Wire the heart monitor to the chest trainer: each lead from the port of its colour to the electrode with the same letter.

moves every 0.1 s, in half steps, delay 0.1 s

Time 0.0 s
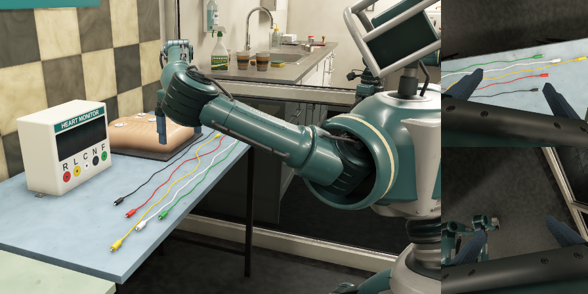C520 R629600604501600501569499573110e689540558 L474584504500600501431501427110e485541430

hold
R500496500 L500496500
R500486500e500486500 L500486500e500486500
R500474500e500472500 L500474500e500472500
R500462500e500462500 L500462500e500462500
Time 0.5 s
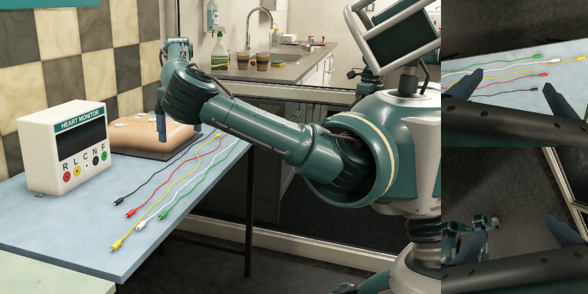C520 R629598604501600501569499573110e689539558 L473582504500600501431501427110e485540430

R500454500e500458500 L500452500e502458501
R500450500e501456498 L500448500e501456502
R500454500e500458500 L500454500e500458500
R500456500e500458500 L500458500e500458500
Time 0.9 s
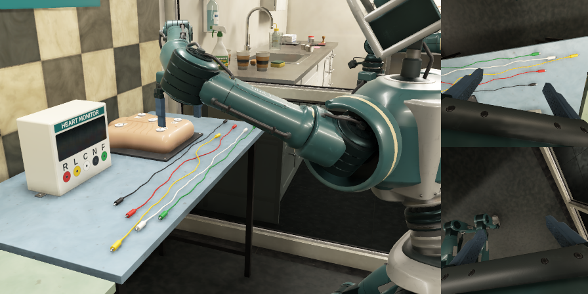C520 R629588604501600501569499573110e689530558 L474571504500600501431501427110e485531430

R500460500e500460500 L500462500e500458500
R500460500e500460500 L500462500e500460500
R500460500e500460500 L500460500e500460500
R500460500e500460500 L500460500e500460500
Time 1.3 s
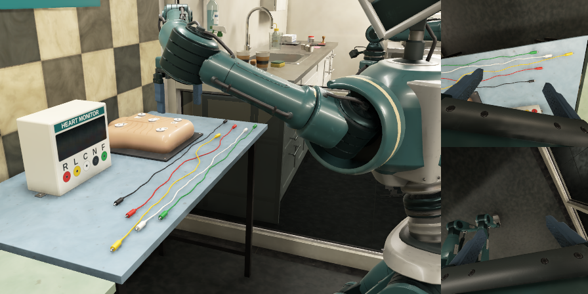C520 R629579604501600501569499573110e689521558 L474563504500600501431501427110e485522430

R500462500e500460500 L500460500e500460500
R500460500e500460500 L500460500e500460500
R500460500e500460500 L500460500e500460500
R500460500e500460500 L500462500e500460500
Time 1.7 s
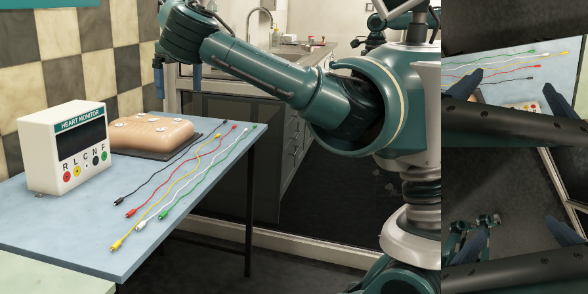C520 R629570604501600501569499573110e689512558 L474554504500600501431501427110e485513431

R500462500e500460500 L500462500e500460500
R500468500e499462502 L500468500e498462499
R500480500e499468502 L500478500e498470499
hold
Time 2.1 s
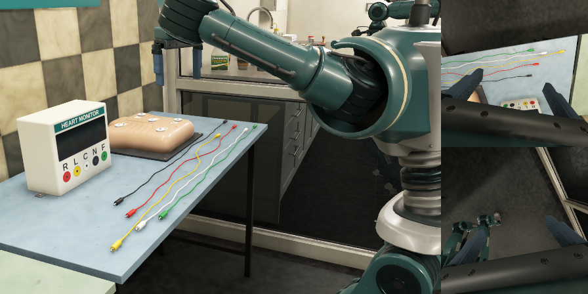C520 R629562604501600501569499573110e689503558 L474546504500600501431500427110e485504430

R500500500
hold
hold
hold
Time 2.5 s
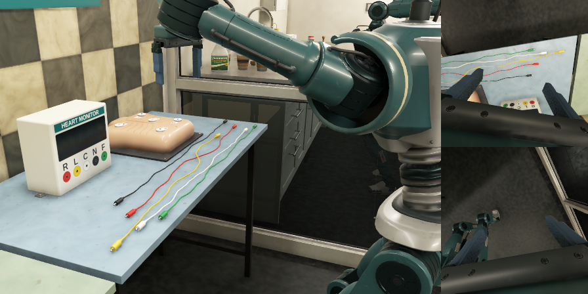C520 R629562604501600501569499573110e689502558 L473546504500600501431500427110e485503430

R500498500
B506498504
B515494510
B526490516
B535487522
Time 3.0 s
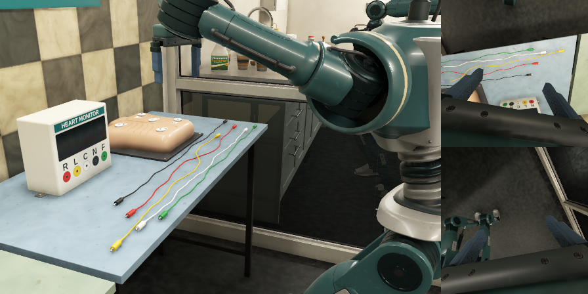C520 R627562606500600501568499574110e686501562 L472546504500600501432501426110e484503431

B543485527
B550482532
B556480536
B561479539
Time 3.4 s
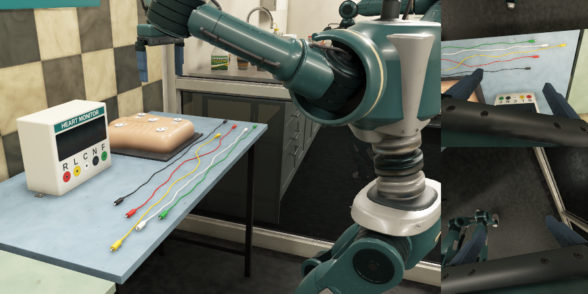C520 R606562624501600501562499579110e669501585 L460546511500600501438501421110e478503439

B563478540
B564478540
B563478540
B560479539
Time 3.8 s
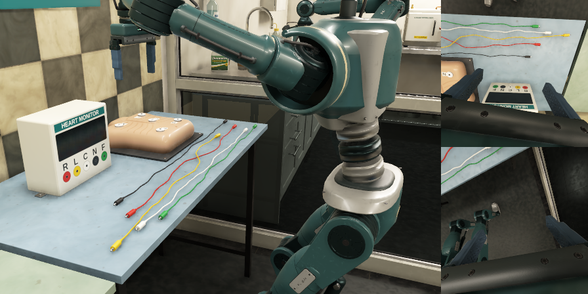C520 R573562649501600501552499586110e640501617 L441546518500600501448501415110e468503449

B556480536
B551482532
B544485528
B535488523
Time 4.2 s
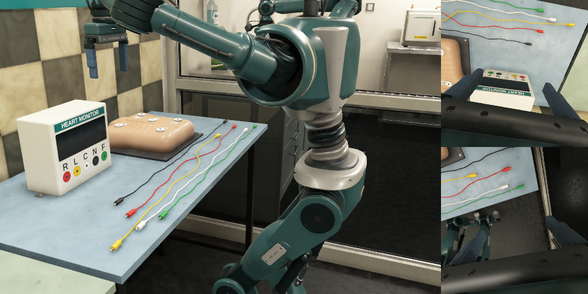C520 R540562667501600501542499591110e611501643 L424546523500600501458501409110e458503457

B526490517
B516493510
hold
hold
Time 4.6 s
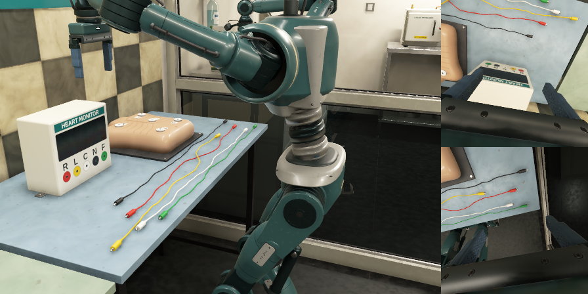C520 R523562675501600501537499593110e595501654 L415546525500600501463501407110e453503461

hold
hold
hold
hold
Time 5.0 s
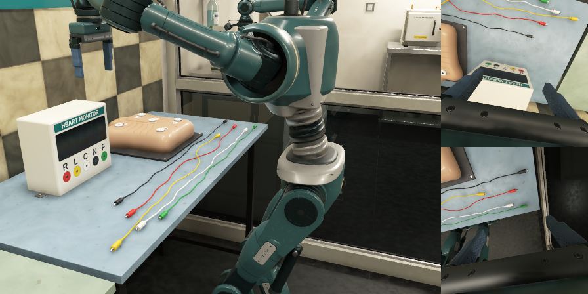C520 R524562675500600501537499593110e595501654 L415546525500600501463501407110e453503461

hold
R498508501499494502487 L502508499496504499487
R493522502496486505475 L505520497492510498475
R486540504495474511500 L510540495487520496500
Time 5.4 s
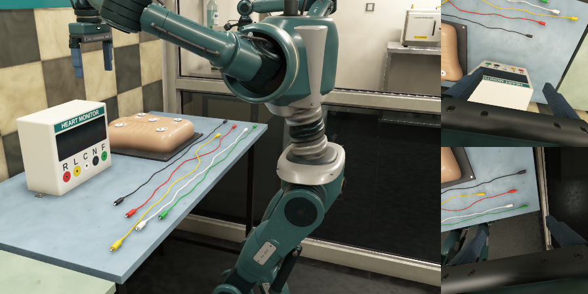C520 R523563675500600501536499593105e595502654 L415546525500600500462500408110e453503461

R477558508494464513476 L516556490481530494472
R468578509494450513500 L519572487475538492500
R463594512497440510482 L521584485472546489477e485520523
R462598516505436504500 L523588486470550489500e483522528
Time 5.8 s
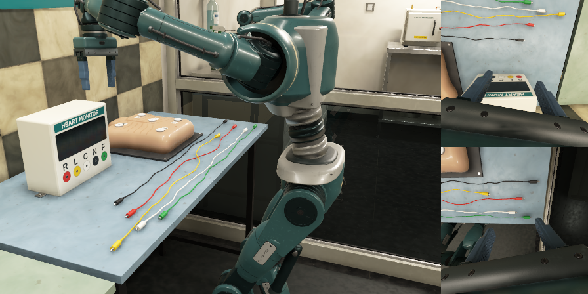C520 R519575676492600495509506599072e594511659 L418558523502599486443490418074e450506463

R463596518513436498484 L524588484470548489482e482524532
R467588519522438490500 L522588484471548487500e483526535
R471578520528442483483 L521586485473550486483
R475568522534448477500 L521584485473550486500
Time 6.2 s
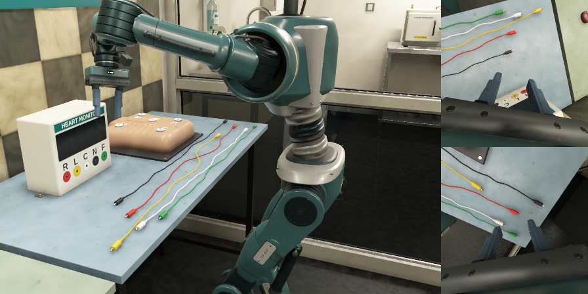C520 R511596680497600500462499593047e586533666 L423577519501593463417480448047e447511470

R478558523537452474483 L522584484472550487484
R481552521540454470500 L521584485472550487500
R482546519541456467494 L521584487473550486495e489536545
R482540518540458464500 L521582487474550484500e491534550
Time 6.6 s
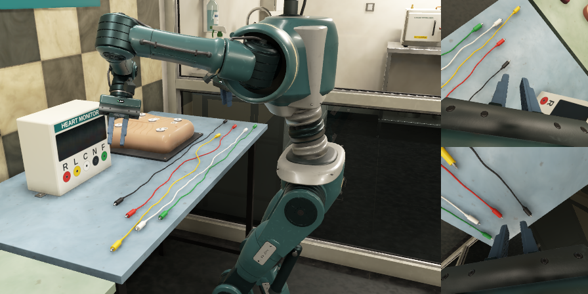C520 R506609685512596527430489571022e575556666 L427596516493584446402483487022e443519479

R482536518538460465500 L519580487476548484500
R487530515535466469500 L518570489479542487500
R491522510529474473500 L515556492484534491500
R494512506520482481500 L509538497490524493500
